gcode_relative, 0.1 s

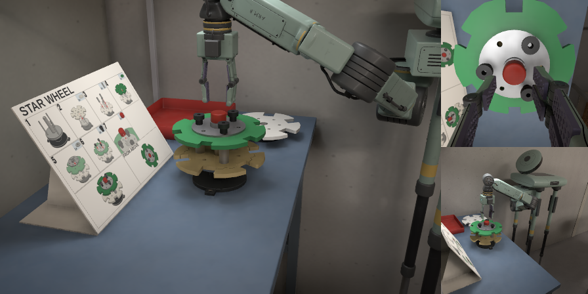R 660 230 1083, 0 0 -100, -100 1 0, 49. Base. Camera 371 1198 1380, 26 -88 -39, -96 -28 -1

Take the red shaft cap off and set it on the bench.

G91 G1 X-0.8 Y-0.5 Z-8.9
